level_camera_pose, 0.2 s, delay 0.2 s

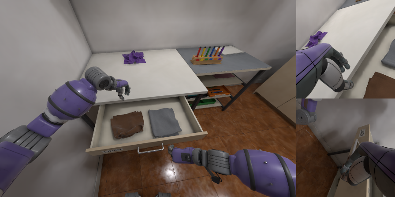R 144 598 140, -7 85 52, -99 0 -13, 0, tips 14 41 123, 21 51 125, 4 50 125, -13 51 121. L -136 425 394, 0 100 0, -35 0 -94, 29, tips 15 -25 125, 24 -69 125, 6 -69 125, -10 -40 66. Base. Head 0 49. Camera 1327, 0 75 66, 100 0 0
R536650285493585552401500487000t500500500i500500500m500500500r500500500 L466606349500600500465500406029t500500500i500500500m500500500r500500500 B500500500 E500500

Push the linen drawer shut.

R535650288493585553401500487000t501502500i499498500m500499499
